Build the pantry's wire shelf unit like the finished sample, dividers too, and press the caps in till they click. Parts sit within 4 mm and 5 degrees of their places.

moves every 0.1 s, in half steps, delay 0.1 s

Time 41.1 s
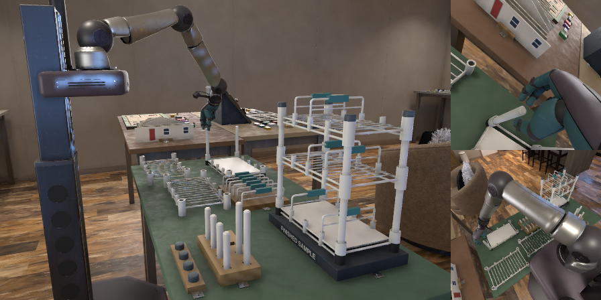C513 R476570675498600501456499590028t515525624i524568625m505568626r490542559l478540553e457451606

R513470377500518500500r500499505l500500502e531436417
R516488355500522500500r500500502e539446400
R516496347500524500500r500500502l500500502e542456390
R515500345500526500500e538464385
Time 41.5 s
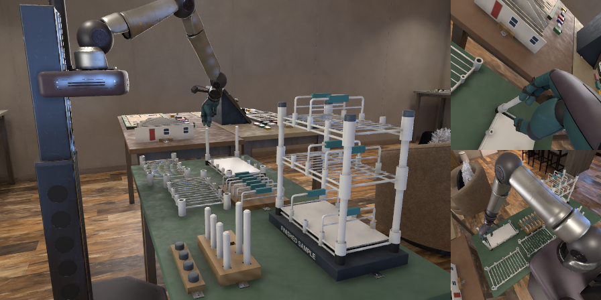C513 R478564659499600501464499593028t515526624i523568626m506568625r490540565l478539557e461440594

R515502345500526500500l500500502e535470383
R515504345500526500500e529476378
R515504345498528500500l501500501e525482376
R515502345498528500500
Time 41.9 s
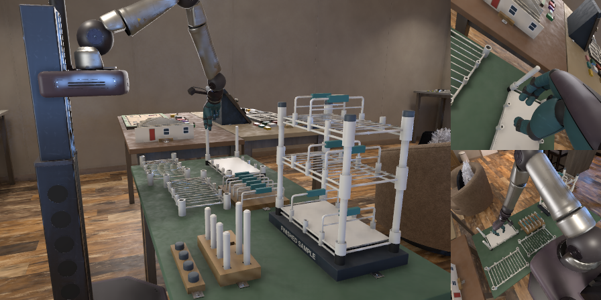C513 R481564635499600501478498598028t515526624i523568626m506568625r490540566l478539559e467435575

R517502343498530500500
R517502345500530500500
R517504345500532500500e497496375
R517502345500532500500e489494378
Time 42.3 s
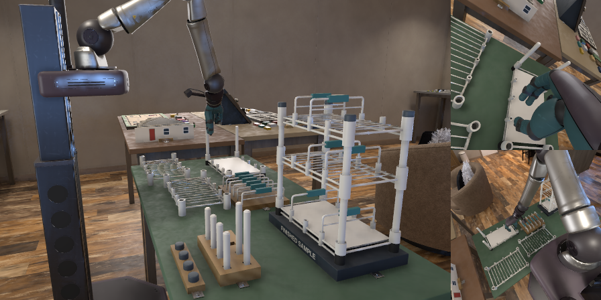C513 R484565610500600501494499600028t515526624i523568626m506568625r490540566l479540559e469432555

R517502345500534500500e482494383
R517502345500534500500e477494395
R517504345500534500500e474494405
R516504347498534500500e471496412
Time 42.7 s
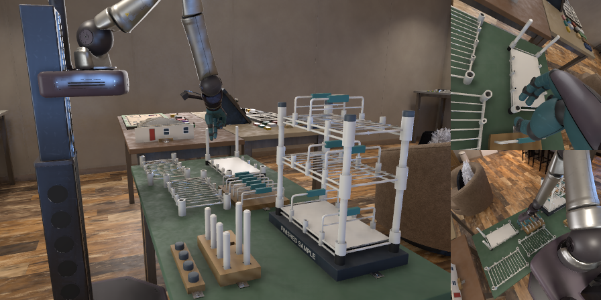C513 R487565586500600501512499599028t515526624i523568626m506568625r490540566l479540559e467431536

R518504347498534500500e471498418
R518502347498534500500e470498426
R519502345500534500500e471500433
R518502347500534500500e472504439
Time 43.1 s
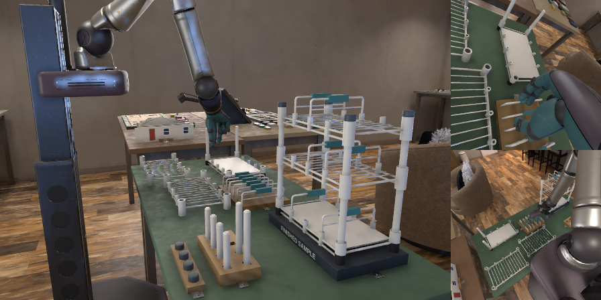C513 R490566562500600501531499595028t515526624i523568626m506568625r490540566l479540559e462430522

R520504347500534500500e474508443
R520504347498532500500e476510447
R520504347498532500500e479514451
R520502347498532500500e481516454
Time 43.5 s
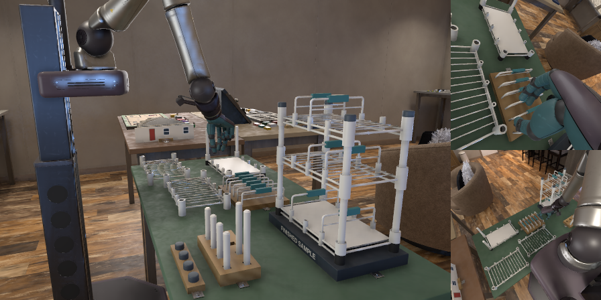C513 R494567537500600501548499588028t515526624i523568626m506568625r490540566l479540559e458431513

R520502347500532500500e483520456
R520502347500532500500e485524456
R520502347500532500500e486530458
R520502347498532500500e486532458
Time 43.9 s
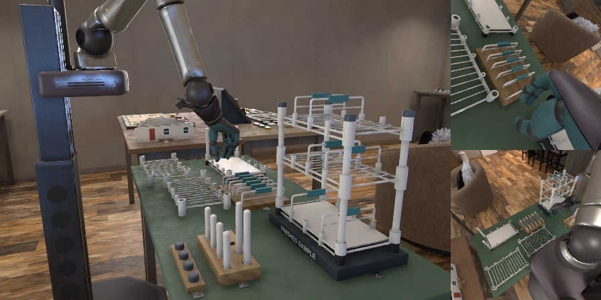C513 R497567513500600501562499578028t515526624i523568626m506568625r490540566l479540559e455434506

R520502349498530500500e488538459
R520502347498528500500
R520502349498528500500
R522502350498526500500
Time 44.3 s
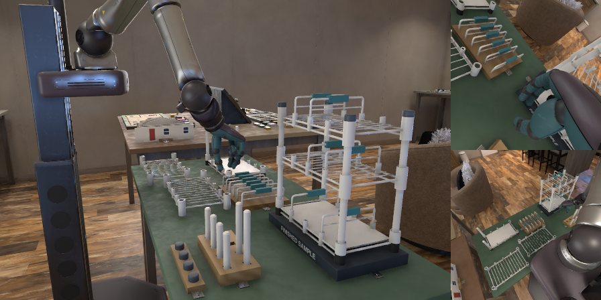C513 R501568489500600501575500567028t515526624i523568626m506568625r490540566l479540559e453440499

R522502350498526500500e492564459
R522504350498524498500e487574454
R520508353498524498500e487584454
R515526375500520498500e486596458
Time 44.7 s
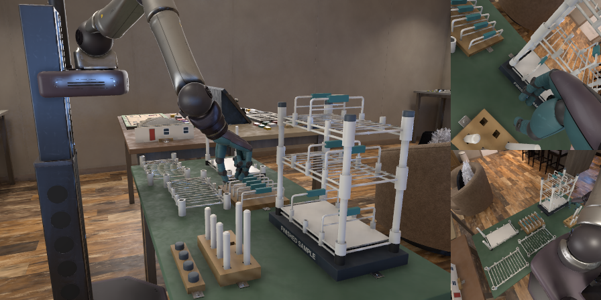C513 R505568465500600500583500555028t515526624i523568626m506568625r490540566l479540559e452450493

R512542403500516500500e490600467
R508554443500510500500e491590475
R503552470498506500500
R501536492
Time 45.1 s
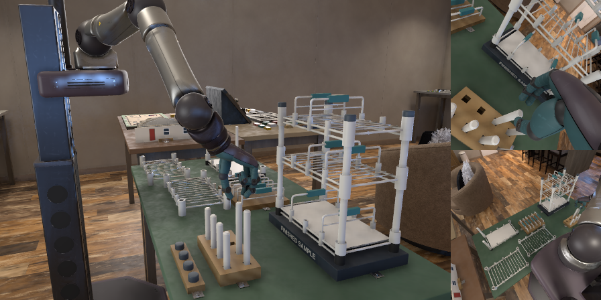C513 R508574447500600501588500547028t515526624i523568626m506568625r490540566l479540559e451465487

hold
R498506502
hold
hold
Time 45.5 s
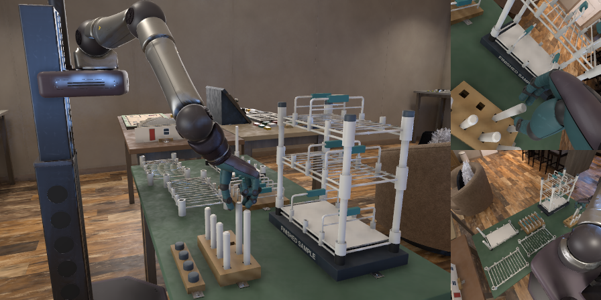C513 R508579446500600500589500546028t515526624i523568626m506568625r490540566l479540559e450469486

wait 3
R498498504
hold
hold
R498498504
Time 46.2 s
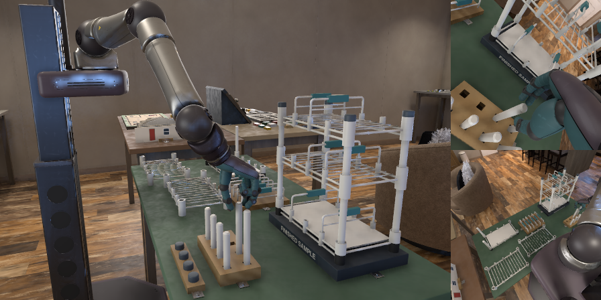C513 R508579446500600500589500546028t515526624i523568626m506568625r490540566l479540559e450469486

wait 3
R498500502t500505500i501494500m500495500
R498502504
R498504504i500494500m500494500
R498504504t500504500i500494500m500494500
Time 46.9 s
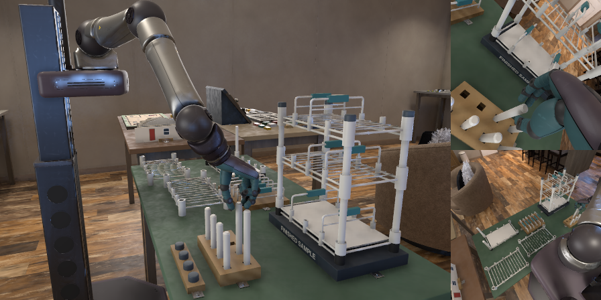C513 R508579446500600500589500546020t515529624i524564626m506564626r490540566l479540559e450469486

R498504502i500494500m500494500
R498504502t500504500i500494500m500494500
Rt500499500i500493499m500494499
R498504502t500503499i499498499m500498499
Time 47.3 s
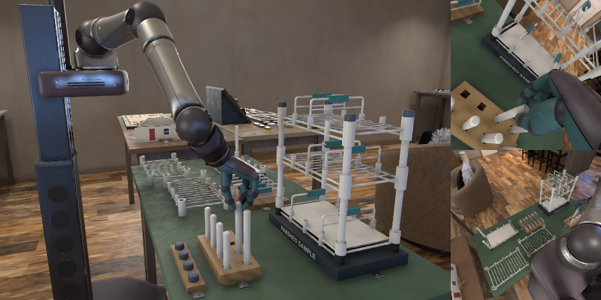C513 R508580447500600500589500546011t515532625i524558626m507558626r490540566l479540559e450470487

Rt501508497i499498498m500498498r500500498l500500499
R498498502t501514496i499498498m499498498r500500497l500500497
R498484502i499495498m499496498r500500497
R498466502t501511497r500500497l501500497
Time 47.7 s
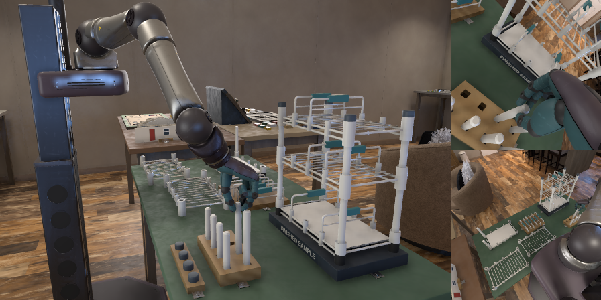C513 R508581447500600500589500546009t515533624i524557625m506557625r490540565l479540558e450470487

R499438508500498500500m500495498r500500497
R502420520500496500500r500500497l501501498
R506418557500490500500r500500497l500500498
R510430596500486500500e516402540
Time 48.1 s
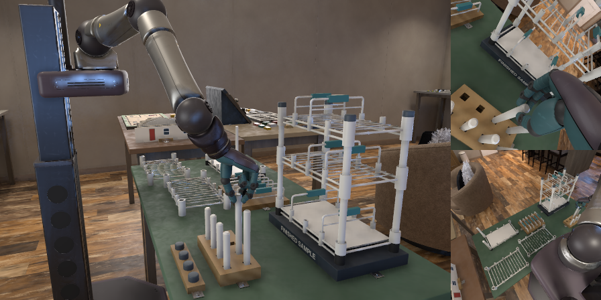C513 R508573447500600500589500547008t515534624i524557625m506557625r490540561l479540555e451463488

R514452628500482500500r500501497l500500498e517408548
R517470643500480500500
R516482649500480500500
R516486651500478500500r500501498l500501499
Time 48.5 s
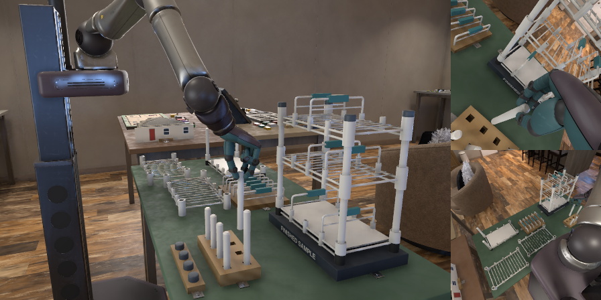C513 R510565464500600500584500554008t515534624i524557625m506557625r490541558l479540552e454449495

R516488653500476500500
R516490651502476500500e520458554
R516490651502476500500r499502499l500501499e519464552
R516490651502474500500e519470552
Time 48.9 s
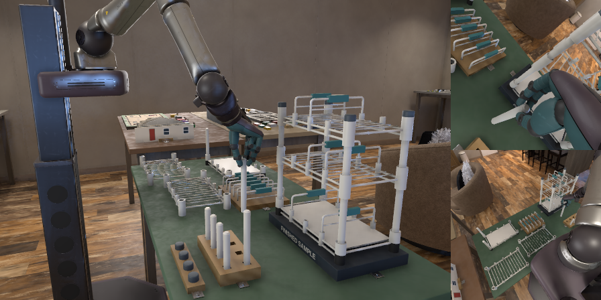C513 R513563488500600499577500564008t515534624i524557625m506557625r490542556l478541551e458440504

R518488651500474500500e522472559
R520490651500472500500e524478561
R522488649500472500500
R522490649500472500500
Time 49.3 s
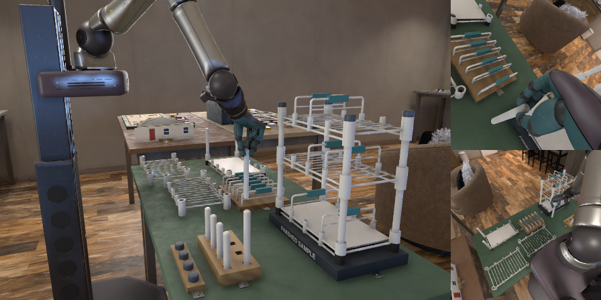C513 R517562511500600500567500574008t515534624i524557625m506557625r489543556l478542551e461435513

R522490649500472500500
R524490649500472500500
R526490650502472500500e525498571
R526490650500472500500e524502573
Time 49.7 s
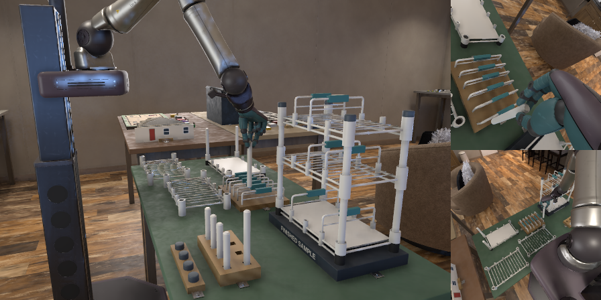C513 R521560535500600500555500583008t515534624i524557625m506557625r489543556l478542551e465434524

R528490648500474498500
R528490648500474498500
R530490648500474500500
R530490648500474500500
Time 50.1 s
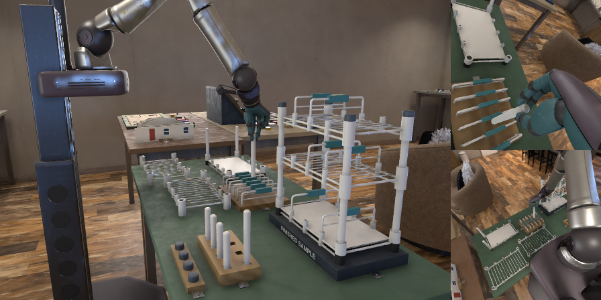C513 R525559558500600500542500591008t515534624i524557625m506557625r489543556l478542551e469434536

R533490646500474500500e519524587
R533490646500476498500
R533490646502476498500
R533488646502478498500
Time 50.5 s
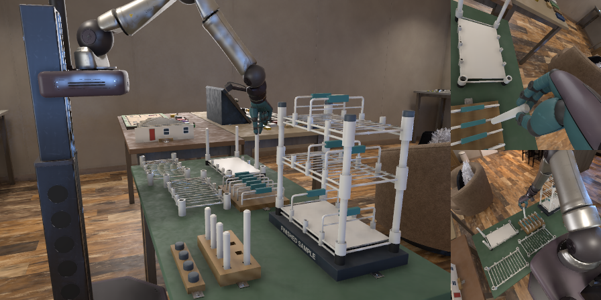C513 R531558581500600500529500596008t515534624i524557625m506557625r489543556l478542551e472437550

R533492646500478500500
R533498642500480500500e509556587
R529512628500482500500e510566574
R522524609500486500500
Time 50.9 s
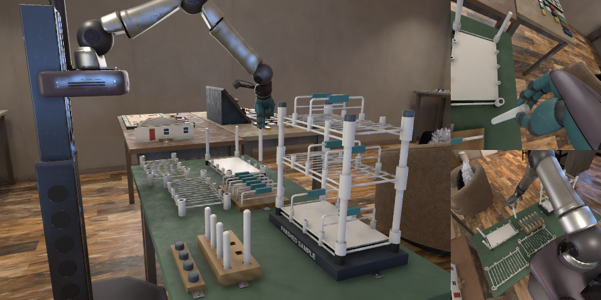C513 R537557605500600500517500599008t515534624i524557625m506557625r489543556l478542551e473443565

R516534574500490498500
R509538543500494498500
R504530517
R500516504502498500500
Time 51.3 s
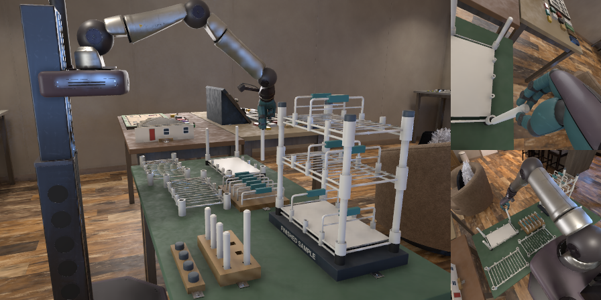C513 R540562619500600499510501599008t515534624i524557625m506557625r489543556l478542551e475454573

hold
hold
hold
hold
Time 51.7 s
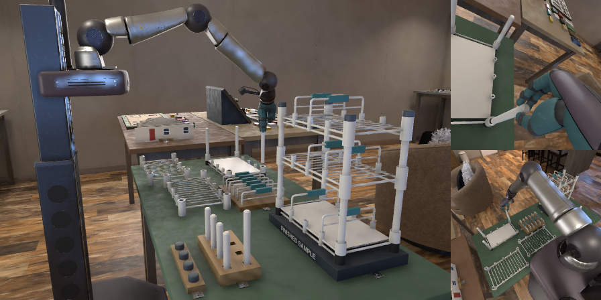C513 R540564620500600500509500600008t515534624i524557625m506557625r489543556l478542551e475456574

hold
R498498496
hold
hold
R498506496502500500500
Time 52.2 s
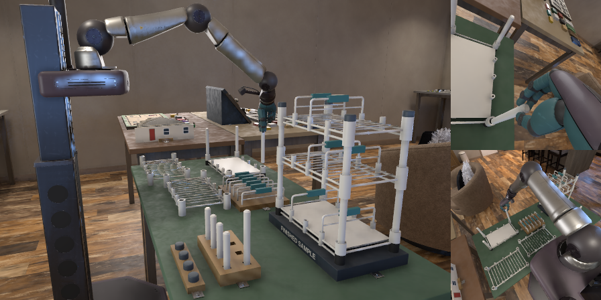C513 R540564620500600500509500600008t515534624i524557625m506557625r489543556l478542551e475456574

R500514496504500500500
R500520496
R500522498
R498524498
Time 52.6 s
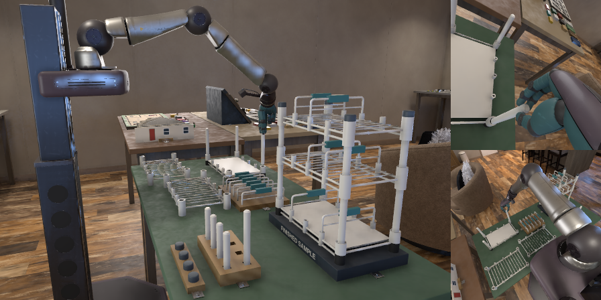C513 R540566620500600502509498600008t515534624i524557625m506557625r489543556l478542551e476458573

R498528498
R498530498
R498530498
R498526500
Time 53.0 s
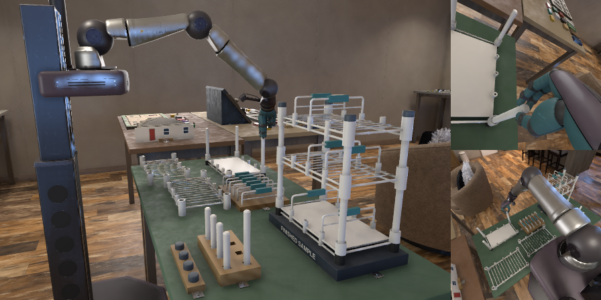C513 R540571619500600502509498600008t515534624i524557625m506557625r489543556l478542551e477462573

R498518500
hold
R498504498
hold
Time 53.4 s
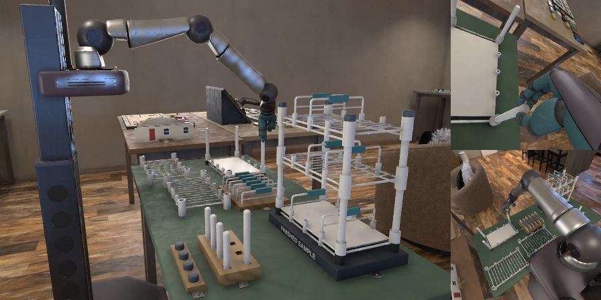C513 R540574620500600502509498600008t515534624i524557625m506557625r489543556l478542551e477465573

hold
R498498498t500507498i499495499m500496499
R498496498t500502499i499498499m500499499
R498494498t500499500i500501500m500501500
R498490498t500497500i500504500m500503500
R498478498t500496500i500505500m500505500
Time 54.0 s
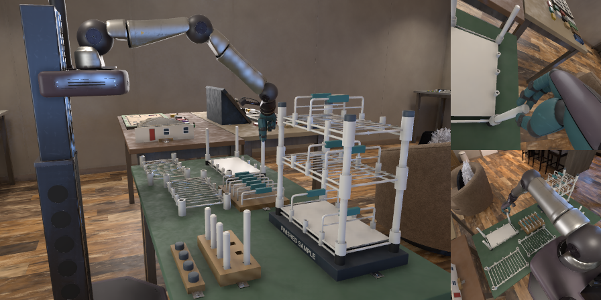C513 R540574619500600502509498600011t515532624i524558625m506558625r489543556l478542551e477465573

R496464496t500492500i500510500m500511500r500498504l501498504
R492448479500504500500t500495500i500508500m500508500l500499503e498450484
R485442456500508500500r500498507l501498506
R479452419500514500500r500500504l500499503
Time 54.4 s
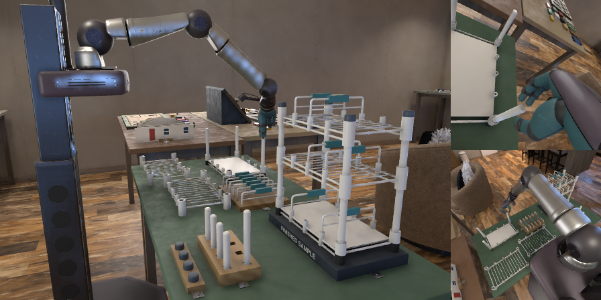C513 R540569618500600502510498599027t515526624i524567625m506568625r490541559l478541554e477461573

R468470388500518500500r500500504l500500503
R462488365500522500500l500500502
R461496355500524500500r500500502e494446407
R459502353500526500500l501500501e490454404
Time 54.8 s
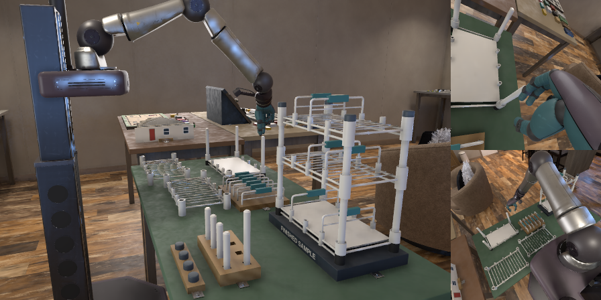C513 R536564601500600502520498598028t515525624i524568625m506568625r490541564l478540558e475449563

R459502353500528502500r500499501l501500501e489464398
R459504355500528502500
R459502355500530502500r500499501
R461504353498530500500
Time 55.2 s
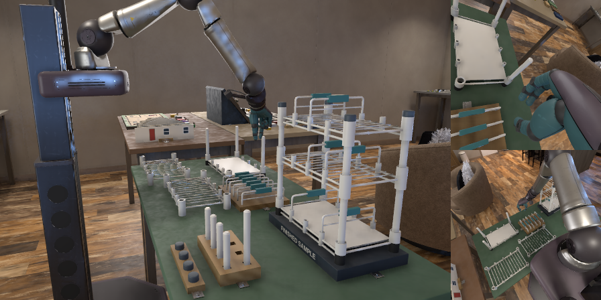C513 R530564578500600502534498594028t515525624i524568625m506568625r490540565l479539559e474442547

R461504353498530500500
R463504353498532500500e471484410
R465504353500532500500e469488410
R467504354500534500500e467492412
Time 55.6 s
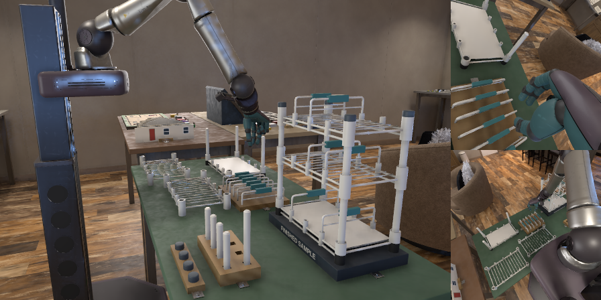C513 R524565555501600501550499587028t515525624i524568625m506568625r490540566l479539559e470438533

R470504352500534500500e468496420
R472502352498534500500e468498426
R474502352498534500500e469502432
R476502353498534500500e469506434
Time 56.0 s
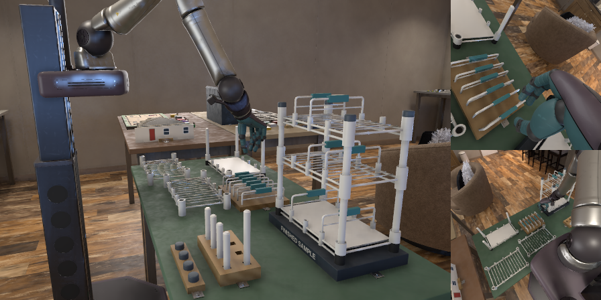C513 R520566532501600501565498576028t515525624i524568625m506568625r490540566l479539559e465437519

R478504353500534500500e472510441
R480504351500534500500e474514445
R480504351500534502500e476518447
R482504351500532502500
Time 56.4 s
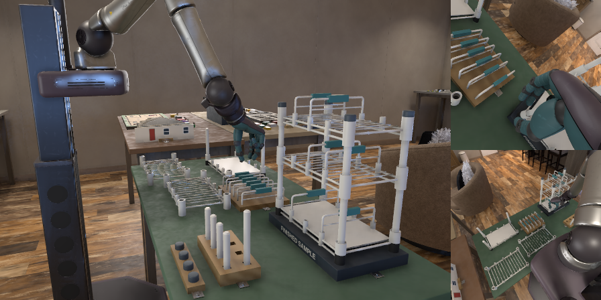C513 R517567508501600501578499562028t515525624i524568625m506568625r490540566l479539559e460438509

R484502351498532500500
R488502352498532500500
R490502352498532500500
R490502352500530500500e483542456
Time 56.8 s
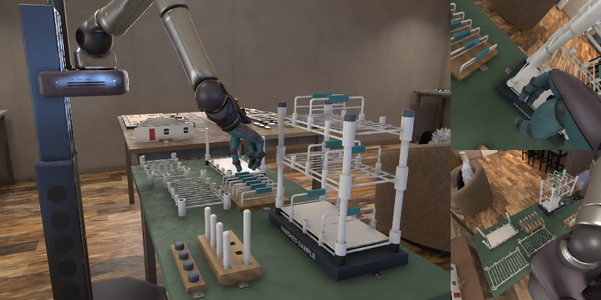C513 R515567484500600501588499548028t515525624i524568625m506568625r490540566l479539559e457442502

R490504352500528500500e479548453
R490502350498528500500
R490502350498526500500
R490504352498526500500
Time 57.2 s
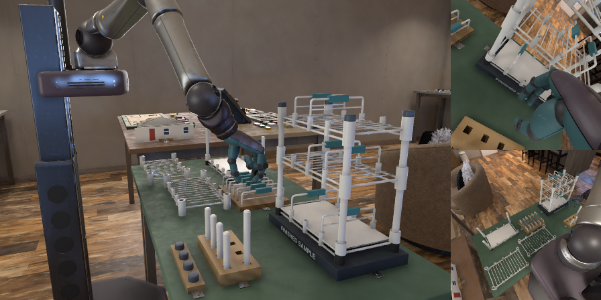C513 R513568461500600500594500533028t515525624i524568625m506568625r490540566l479539559e454449495

R489510358498524500500
R491528380500520500500
R494546409500516500500
R496554447
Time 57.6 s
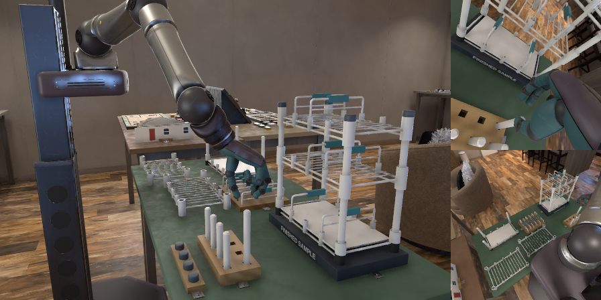C513 R512571439500600500598500521028t515525624i524568625m506568625r490540566l479539559e452461489

R497552475
R499534492
hold
hold
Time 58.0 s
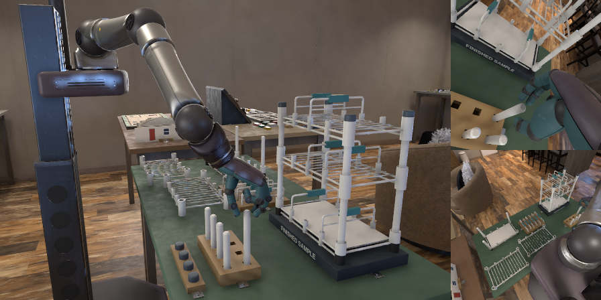C513 R512579434500600501598500518028t515525624i524568625m506568625r490540566l479539559e450474486

R498500502
hold
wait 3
R498496504
hold
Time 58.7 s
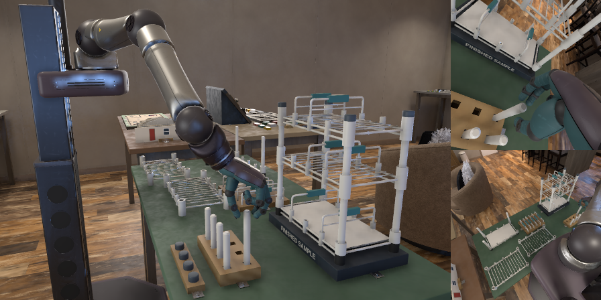C513 R512579434500600500598500518028t515525624i524568625m506568625r490540566l479539559e450475486

hold
R498498504
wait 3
R498500504t500504500i499495500m500495500
R498502504
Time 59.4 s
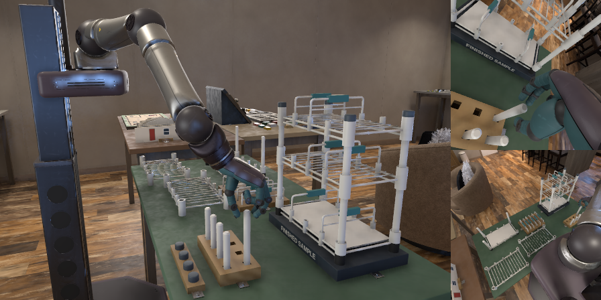C513 R512579434500600500598500518028t515525624i524568625m506568625r490540566l479539559e450474486

R500504504i500495500m500495500
R500504504t500503500i500495500m500495500
R500504502i500495500m500495500
R498504502t500503501i500495500m500495500
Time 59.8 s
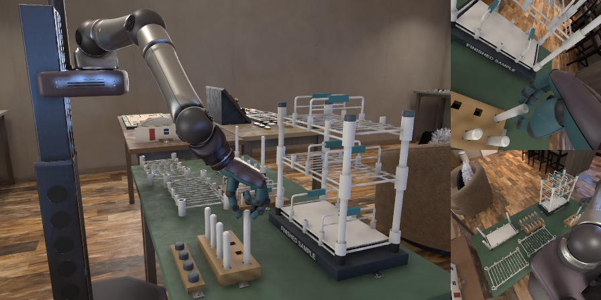C513 R512580435500600500598500518017t515530624i524562625m506562625r490540566l479539559e450474486

Rt500503501i500495500m500495500
R496504502t500504500i500495500m500495500
Rt500503499i500499499m500499499
R496500502t501507498i499498499m500498499r500500499
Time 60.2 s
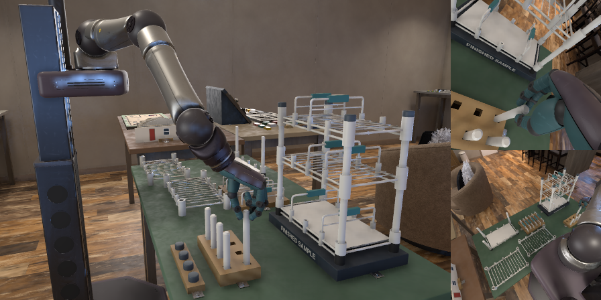C513 R512580435500600500598500518010t515531625i524556626m506556626r490540566l479539559e450475486

R498486502t501511497i499496498m500497498r500500497l500500498e496486498
R498468504t501513496i499494498m500495497l501500497
R497440508498498498500r500500497
R498422518498494498500i498493498m500494498r500500497l501501498
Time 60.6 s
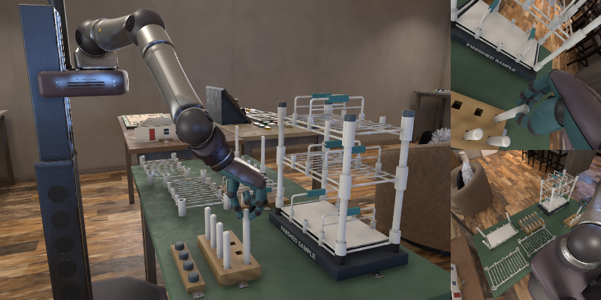C513 R512579435500600500598500518008t515533624i524557625m506556625r490540564l479540557e450474486

R496420554500488500500l500500498
R494432590500484500500t501511497r500500497l500500498e511392531
R491454624500478500500e510396537
R489472640500474500500m499494497r500501497l500501498e508408539
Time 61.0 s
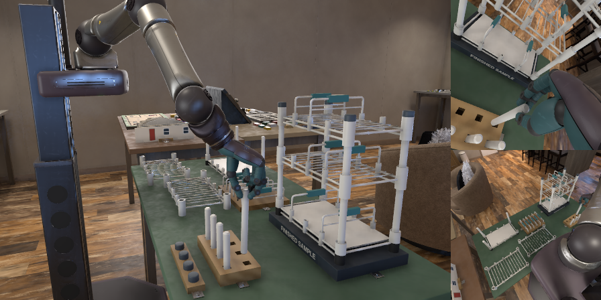C513 R512568441500600500597500523008t515534624i524557626m507556626r490540560l479540555e451459489

R488484648500472500500e508424539
R490488648500470502500e508436537
R490490648502468502500r500501498l500501498e508444539
R490492648502468502500
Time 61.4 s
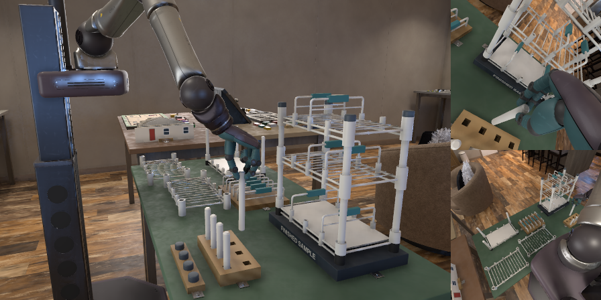C513 R511565463501600499593500536008t515533624i524556626m506556625r490541558l478541553e452445495

R490492648502466500500
R490492648500466500500r500502499
R488492648500464500500
R488492648500464500500e512466541
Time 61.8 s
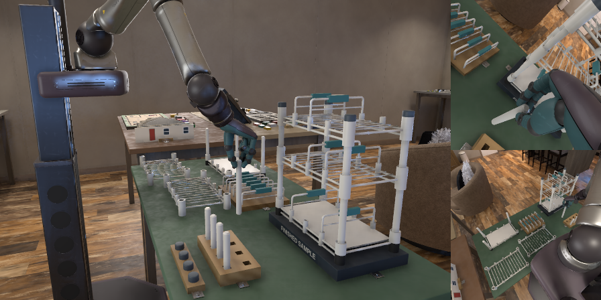C513 R510564486500600500585500553008t515533624i524556626m506556625r490542556l478542551e454438502

R488490648502464500500e512470539
R488492648500464500500e514474542
R488490646500464500500e517478548
R490492648500462500500e519482550
